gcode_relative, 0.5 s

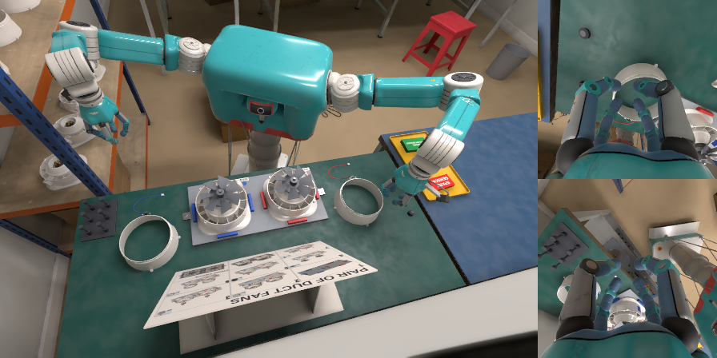R 448 -341 175, 0 0 -100, -60 80 0, 29, tips 0 -21 123, 21 0 123, 0 21 123, -21 0 123. L 364 477 114, 1 -1 -100, 99 16 1, 27, tips 0 20 123, 21 0 123, 0 -20 123, -20 0 123. Base. Camera 832 180 764, -53 -9 -84, -26 96 6

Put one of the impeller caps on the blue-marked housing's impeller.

T1 G91 G1 X0.0 Y0.0 Z0.0 A0.0 B0.0 C0.0 S28.9
T2 G91 G1 X-16.6 Y89.3 Z-40.5 A0.1 B0.0 C0.0 S27.4
